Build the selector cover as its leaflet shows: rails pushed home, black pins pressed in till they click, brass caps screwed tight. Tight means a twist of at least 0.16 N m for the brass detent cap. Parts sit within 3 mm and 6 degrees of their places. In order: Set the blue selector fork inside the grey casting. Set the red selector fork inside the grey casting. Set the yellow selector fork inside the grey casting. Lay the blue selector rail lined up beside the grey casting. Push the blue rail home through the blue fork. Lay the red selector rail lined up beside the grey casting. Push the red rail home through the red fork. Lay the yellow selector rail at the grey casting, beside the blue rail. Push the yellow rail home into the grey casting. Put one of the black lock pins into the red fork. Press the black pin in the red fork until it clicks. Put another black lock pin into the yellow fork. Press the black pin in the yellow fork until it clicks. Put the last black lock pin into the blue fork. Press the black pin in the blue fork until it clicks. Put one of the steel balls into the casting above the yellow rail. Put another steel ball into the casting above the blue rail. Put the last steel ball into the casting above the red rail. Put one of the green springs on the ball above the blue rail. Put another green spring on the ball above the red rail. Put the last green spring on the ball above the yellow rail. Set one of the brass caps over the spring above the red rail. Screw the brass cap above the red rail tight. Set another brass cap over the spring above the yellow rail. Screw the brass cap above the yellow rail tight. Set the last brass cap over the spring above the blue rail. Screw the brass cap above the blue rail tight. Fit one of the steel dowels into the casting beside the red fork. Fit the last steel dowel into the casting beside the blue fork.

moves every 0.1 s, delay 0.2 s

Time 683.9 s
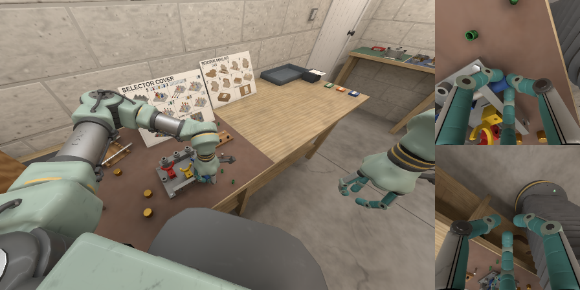C547 R595599296500600500431500427022t500480647i516510646m484509646e640543243 L490633327500600500557500418010t500507645i516493646m485495646e422558336 E515546

L496499502
L496499503
L495499504i486503494m514501494
L495499505
L495499505
L495499505
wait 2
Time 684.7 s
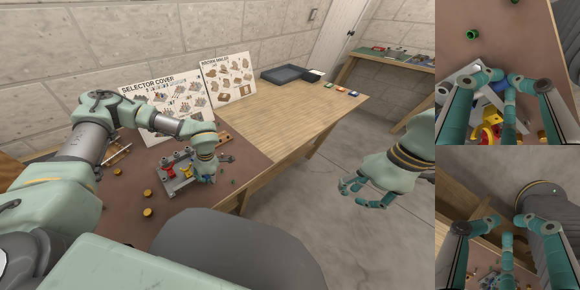C547 R595599296500600500431500427022t500480647i516510646m484509646e640543243 L490633328500600500557500418011t500508646i516495646m485497645e421558336 E515546

L498499500500500500500m514497495
hold
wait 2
L499499499
hold
hold
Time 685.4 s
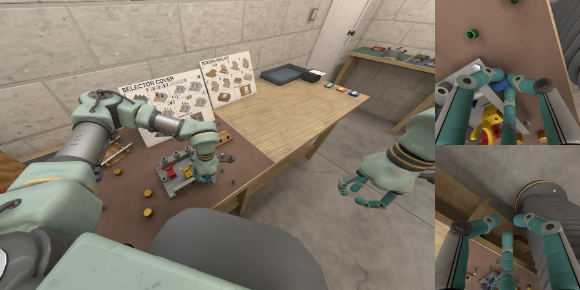C547 R595599296500600500431500427022t500480647i516510646m484509646e640543243 L490633327500600499557500418010t500508646i516495646m486496645e422558336 E515546

hold
hold
L499499499
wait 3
Lt500497498i491502496m508501496
Lt500499500i498500500m502500500
Lt500501500i501500500m499499500
Lt500503500i502499500m498499500
Lt500504500i503498500m497498500
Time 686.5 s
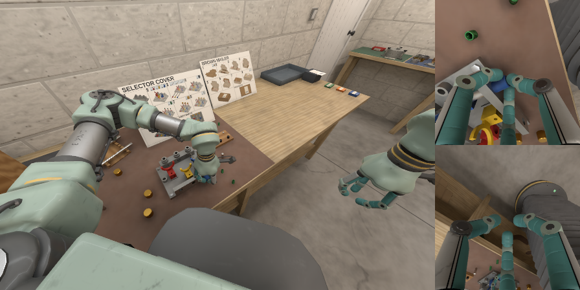C547 R595599296500600500431500427022t500480647i516510646m484509646e641543243 L491632327500600500557500418012t500507646i517493647m485495646e422558336 E515546

Lt500509500i505496500m495495500
Lt500514501i508493500m490491501
Lt500512501i504495500m489489501
Li500498500m489488501
Lt500503500m490488502
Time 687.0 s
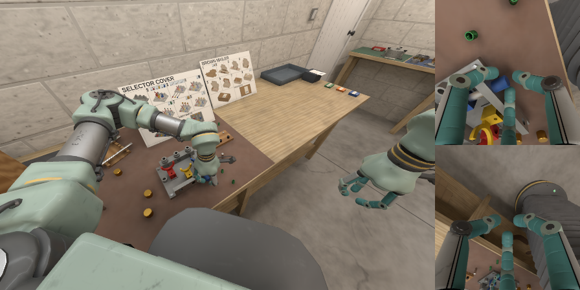C547 R595599296500600500431500427022t500480647i516510646m484509646e641543243 L491632327500600500557500418029t500520646i524488647m480493645e423558336 E515546

L496495502i498501500m491488502
L494485505m492487502
L491470508t500503500i501499500m491486502
L490452508m493486502
L482445511t500502500m495487502
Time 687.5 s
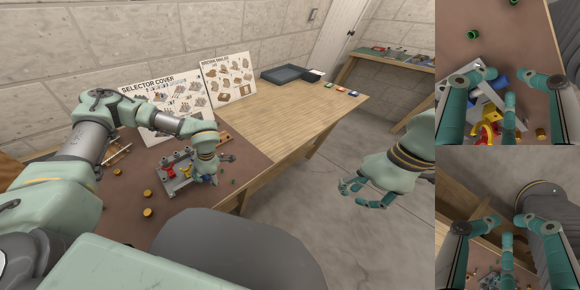C547 R595599296500600500431500427022t500480647i516510646m484509646e640543243 L490631327499600500558500418037t500525647i522487647m472489645e422557336 E515546

L465454518m502496501
L447470526m508507500
L433484533m509510499
L428491536m507508499
L426494537
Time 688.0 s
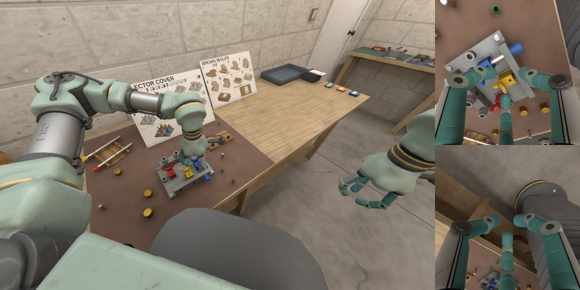C547 R595599296500600500431500427022t500480647i516510646m484509646e641543243 L478614334500600500557500418043t500527647i524486647m471480647e411545331 E515546

L427495537
L427495537
L428495536
L430495535
L439498530
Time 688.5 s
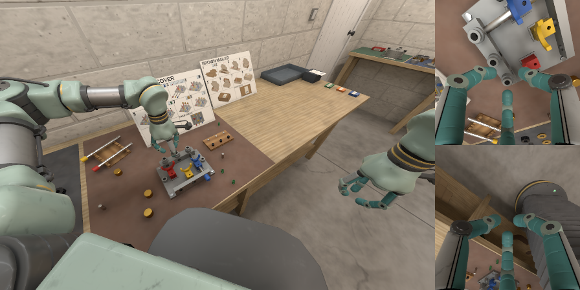C547 R595599296500600500431500427022t500480647i516510646m484509646e641543243 L450612350500600499557499418038t500527647i524486647m476486647e389544317 E515546

L455505522
L473511513
L487509506
hold
hold
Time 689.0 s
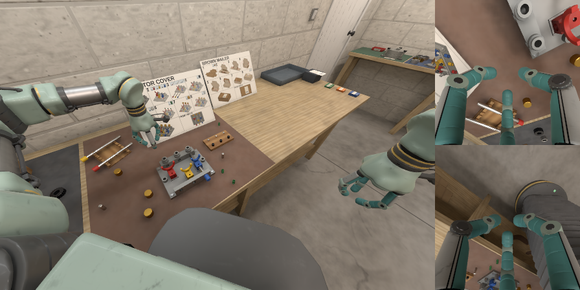C547 R595599296500600500431500427022t500480647i516510646m484509646e641543243 L430613360500600499557499418038t500527647i524486647m476486647e381546309 E515546

hold
hold
hold
L501499499
L502499499
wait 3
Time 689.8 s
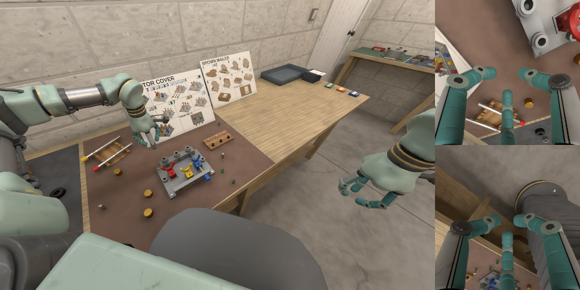C547 R595599296500600500431500427022t500480647i516510646m484509646e641543243 L429614361500600500557500418038t500527647i524486647m476486647e381546309 E515546

hold
B494504500
B482510500
B469517499
L495497494 B464520499
B469517500
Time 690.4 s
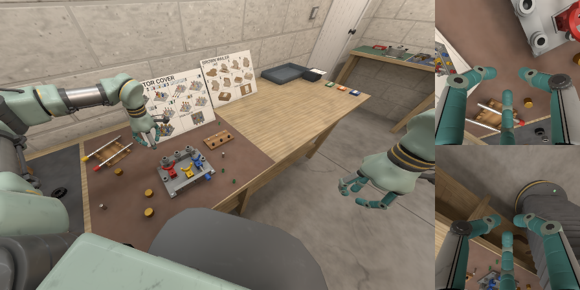C547 R594599295499600500431499427022t500480647i516510646m484509646e639543241 L429614360499600499557500418038t500527647i524486647m476486647e379546307 E515546

B482510500
B490508500
B487515499
B479525499
B475529499
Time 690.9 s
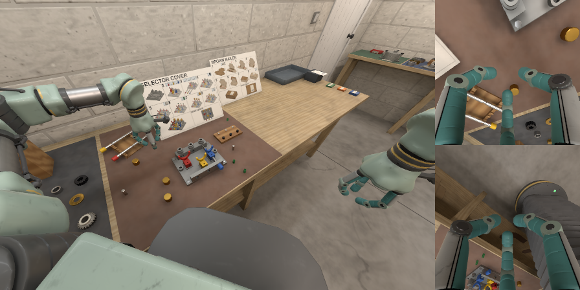C546 R596598297501600501431501427022t500480647i516510646m484509646e643543245 L430614362500600500557500418038t500527647i524486647m476486647e384546313 E515546

B478525500
B486514500
hold
hold
hold
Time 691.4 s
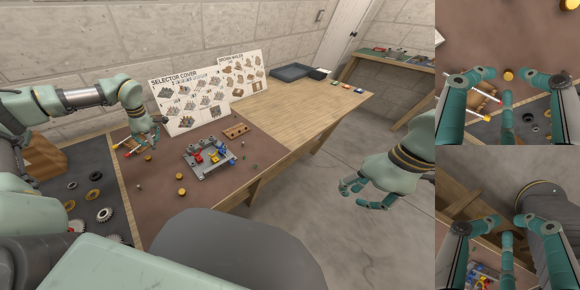C546 R596597296501600501431502427022t500480647i516510646m484509646e645543244 L430614361501600501557500418038t500527647i524486647m476486647e385546311 E515546

hold
hold
hold
hold
hold
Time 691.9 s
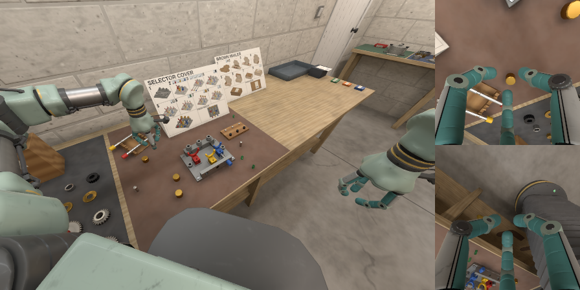C547 R594599296499600500431499427022t500480647i516510646m484509646e639543242 L429614360499600499557500418038t500527647i524486647m476486647e379546308 E515546

hold
hold
hold
hold
L496499500500489500500
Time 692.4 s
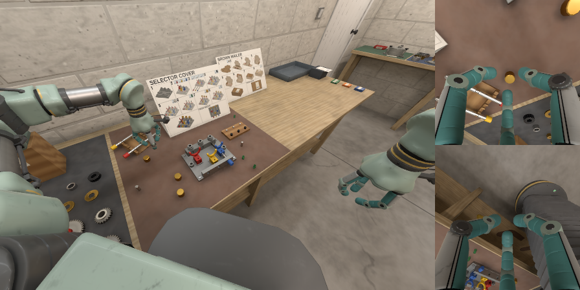C547 R595599296500600500431500427022t500480647i516510646m484509646e641543243 L429614361500600500557500418038t500527647i524486647m476486647e381546309 E515546

L493500503500477500500
L489502505500462500500
L486502507500452500500
L484503507500446500500
L483502507501444501500
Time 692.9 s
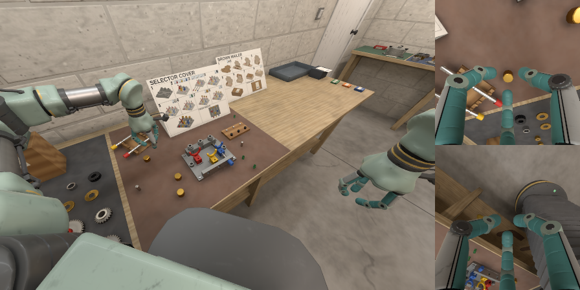C547 R595599296500600500431500427022t500480647i516510646m484509646e641543243 L428614362500600500572500431038t500527647i524486647m476486647e381547309 E515546

L483502507501443501500
R500499499 L484502507501443501500
L484502508500443500500
L484503508500443500500
L484503508500443500500
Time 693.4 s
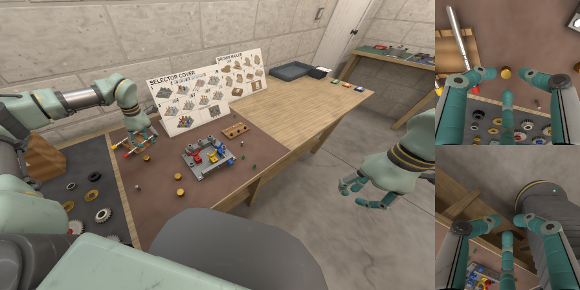C547 R595599296500600500431500427022t500480647i516510646m484509646e641543243 L421616365499600500600501500038t500527647i524486647m476486647e380550308 E515546

L483502508501443501500
L483502507501443501500
L483502507501443501500
L484502507500443500500e502503502
L484502508500443500500e503503504
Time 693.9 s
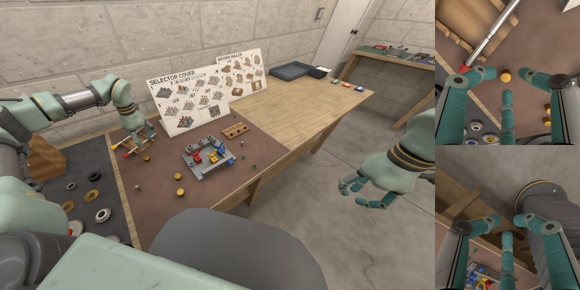C547 R595599296500600500431500427022t500480647i516510646m484509646e641543243 L415617369499600500570501572038t500527647i524486647m476486647e379552308 E515546

L484502508500443500500e503503504
L484503508500443500500e503503503
L485503507501443501500e502504503
L486504507501443501500
L488506505500443501500
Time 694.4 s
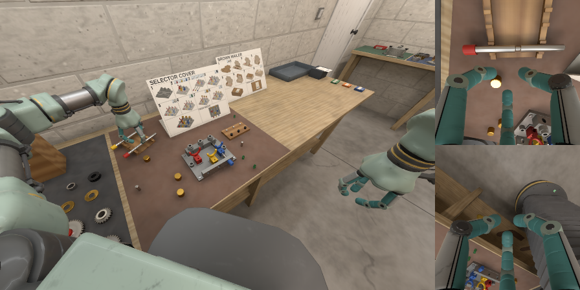C547 R595599296500600500431500427022t500480647i516510646m484509646e641543243 L408619372500600499497501600038t500527647i524486647m476486647e379554308 E515546

L491508504500444500500
L494509502500451500500
L497508501501461500500
L499505500501475500500
hold
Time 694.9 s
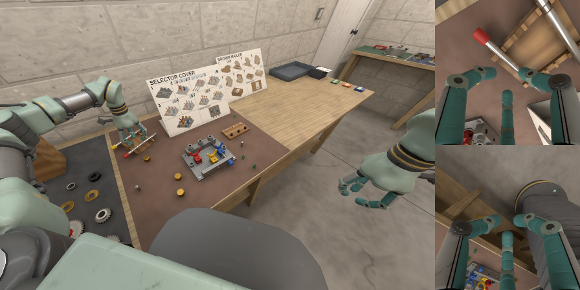C547 R595599296500600500431500427022t500480647i516510646m484509646e641543243 L403622375500600499428501569038t500527647i524486647m476486647e380556308 E515546

hold
hold
hold
L501506499
L502514499
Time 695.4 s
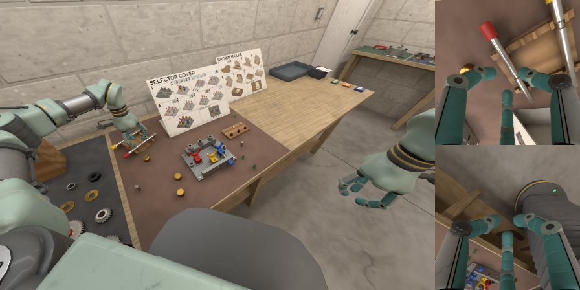C547 R595599296500600500431500427022t500480647i516510646m484509646e641543243 L403624375500600500415500552038t500527647i524486647m476486647e380558308 E515546

L502520499
L501522499
L501519499
L500516499
hold
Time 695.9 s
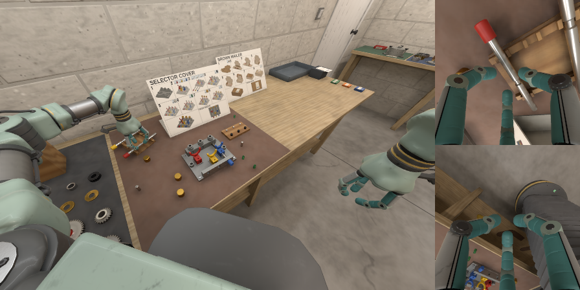C547 R595599296500600500431500427022t500480647i516510646m484509646e641543243 L403630375500600500415500552038t500527647i524486647m476486647e380560309 E515546

L500504499
hold
Lt500496500i496502500m504502500
Lt500495500m504503500
Lt500495500i496503500m504503500
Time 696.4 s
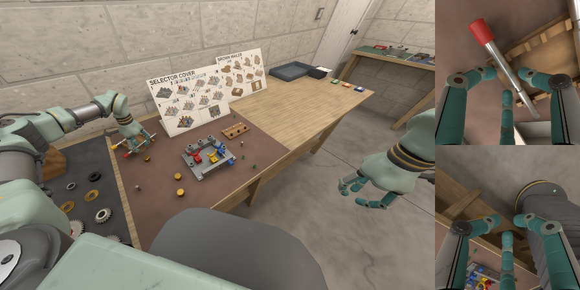C547 R595599296500600500431500427022t500480647i516510646m484509646e641543243 L403634375500600500415500552038t500527647i523487647m476486647e381562309 E515546

Lt500495500i496503500m504503500
Lt500495500i496503500m504502500
Lt500500499i495502500m505502500
Lt500501500i495502500m505502500
L501498498i495502500m505503500
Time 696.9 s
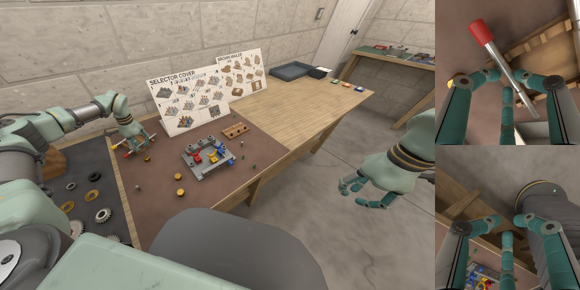C547 R595599296500600500431500427022t500480647i516510646m484509646e641543243 L403634375500600500415500552024t500521647i517490647m483490647e381562309 E515546

Li495503500m505503500
Li495503500m505503500
Li495503500m505503500
Li495503500m505503500
Lt500499499i495503499m505503499
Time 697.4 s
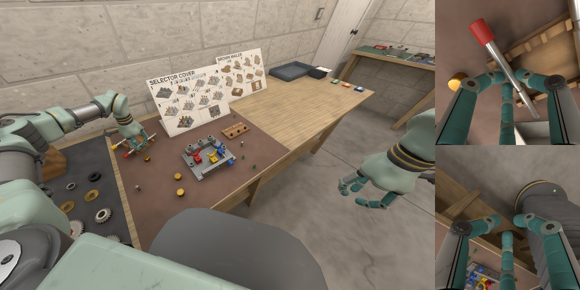C547 R595599296500600500431500427022t500480647i516510646m484509646e641543243 L403634375500600500415500552015t500522647i510494647m490494647e381562309 E515546

Lt500497499i498502499m502502499
Lt500483493i484510488m516510488
Lt500471485i470518473m530518473
Lt500465477i464522460m536522460
hold
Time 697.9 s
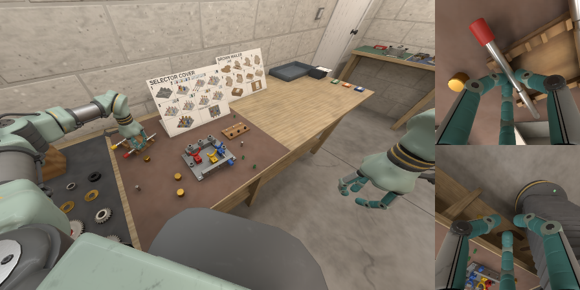C547 R595599296500600500431500427022t500480647i516510646m484509646e641543243 L403634375500600500415500552007t500520647i506496646m494496646e381562309 E515546

Lt500466477i464522461m536522461
hold
Lt500467478
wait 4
L501497499
hold
hold
L501485498
L502473498500504501500
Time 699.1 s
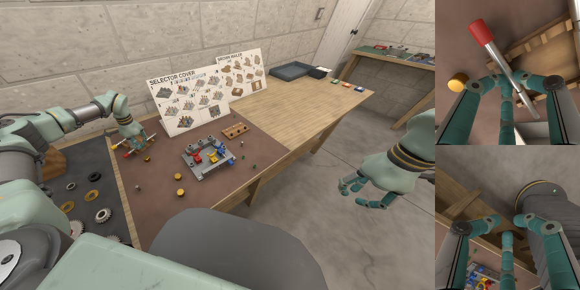C547 R595599296500600500431500427022t500480647i516510646m484509646e641543242 L403634375500600500415500552005t500519646i505496645m495496645e381562309 E515546

L506464494500518500500
L512465488500535500500
L521475479500548500500
L530485471500555500500
L536493465500557500500
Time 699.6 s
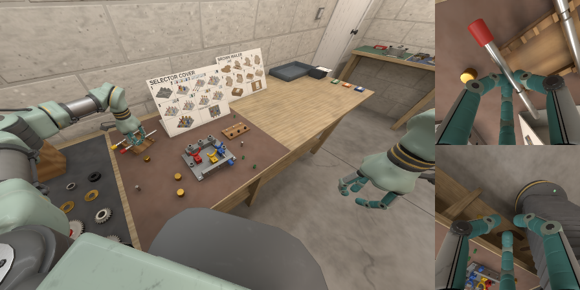C547 R595599296500600500431500427022t500480647i516510646m484509646e641543242 L405625374500600500424500564005t500519646i505496645m495496645e379558308 E515546

L539497462500558500500
L539498461500558500500
L539498461500558500500
L539497462500558500500
Re500500501 L539498462500558500500e503494504
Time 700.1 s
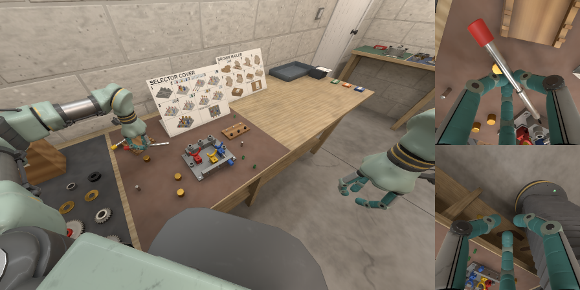C547 R595599296500600500431500427022t500480647i516510646m484509646e641543243 L418622361500600500492500600005t500519646i505496645m495496645e376556304 E515546

L539498462500558500500
L540498462500558500500
L539498461499558500500
L539497462499558500500
L539498462499558500500
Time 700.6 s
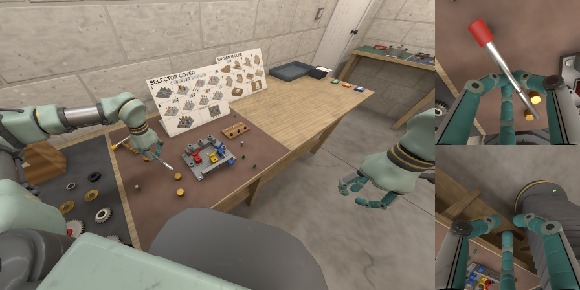C547 R595599296500600500431500427022t500480647i516510646m484509646e641543243 L434622346499600501567500575005t500519646i505496645m495496645e377554305 E515546

L540498464500558499500
L542498467500558499500
L543498469500557499500e529492528
L545498473500557500500
L546498476500557500500
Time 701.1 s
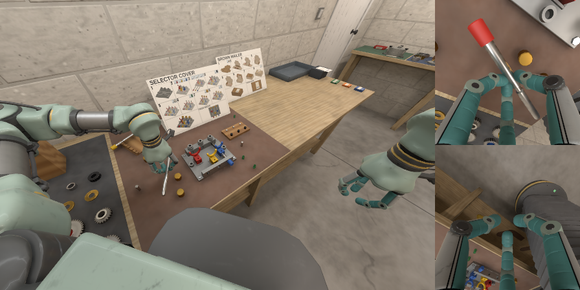C547 R595599296500600500431500427022t500480647i516510646m484509646e641543243 L450622332500600501600500502005t500519646i505496645m495496645e383553312 E515546

L548499479499558500500
L549499481499558500500
L551499483500558500500
L551499484500558500500
L552499485500558500500
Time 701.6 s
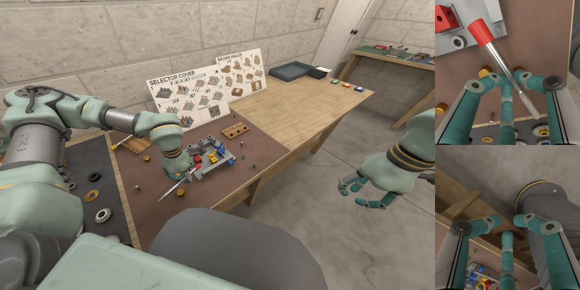C547 R595599296500600500431500427022t500480647i516510646m484509646e641543243 L468623322500600501571500429005t500519646i505496645m495496645e400550325 E515546

L551499485500558500500
L551499485500558500500
L551498485500558500500
L551498486500557500500
L550500486499557500500
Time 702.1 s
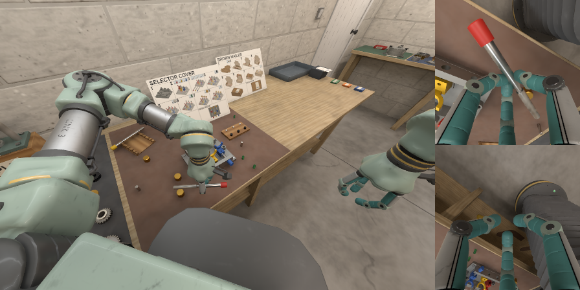C547 R595599296500600500431500427022t500480647i516510646m484509646e641543243 L489623316500600501497501400005t500519646i505496645m495496645e425545336 E515546

L541507488499554500500
L529515491500548500500
L515521494500533499500
L506523497500518499500
L501517499
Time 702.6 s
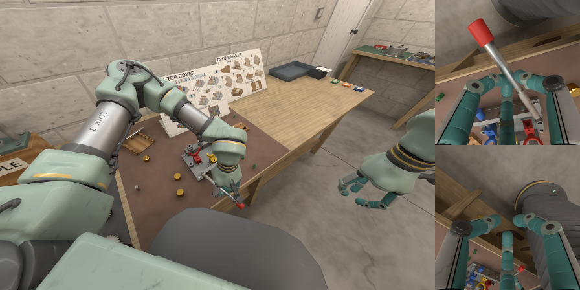C547 R595599296500600500431500427022t500480647i516510646m484509646e640543243 L508625311499600500428500430005t500519646i505496645m495496645e448541339 E515546

L499509499
hold
L499499499
hold
hold
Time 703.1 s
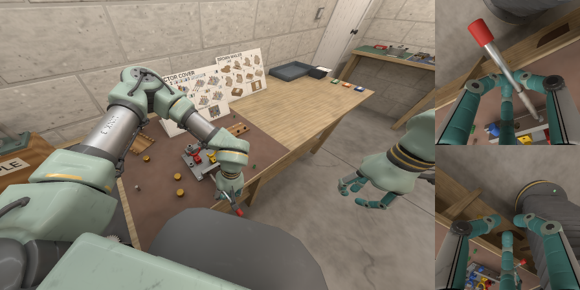C547 R595599296500600500431500427022t500480647i516510646m484509646e641543243 L510632311500600500418500443005t500519646i505496645m495496645e452545339 E515546

hold
hold
L497499500
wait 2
L498499499
hold
